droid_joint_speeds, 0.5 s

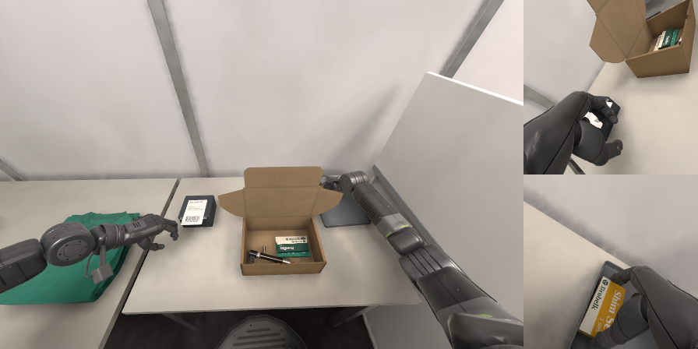R joints 37 35 -30 68 43 -52 15, 602 -324 20, 3 15 -99, 100 -4 3, 96, tips 15 -7 124, 24 104 125, 7 103 125, -10 40 62, -21 40 56. L joints 46 85 -71 124 84 -25 -15, 361 268 122, 12 -13 -98, -67 72 -17, 26, tips 15 -26 124, 24 -67 125, 6 -67 125, -10 -40 66, -22 -39 59. Torso joints 346. Base. Camera 79 -6 644, 73 -6 -68, -8 -100 0

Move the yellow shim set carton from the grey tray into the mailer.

[0.11, 0.12, 0.08, 0.10, 0.27, -0.52, 0.10, 0.16, 0.000, 0.000, 0.000, -0.001, -0.002, 0.000, 0.000, 0.000, 0.000, 0.000, 0.002, -0.006, -0.002, 0.001, -0.006, 0.00, 0.00, 0.00, 0.00, 0.00, 0.00, 0.00, 0.73, 0.000, 0.000, 0.000, 0.000, 0.000, 0.000, 0.000, 0.000, 0.000, 0.000, 0.000, 0.000, 0.000, 0.000, 0.000, 0.000, 0.000, 0.000, 0.000]
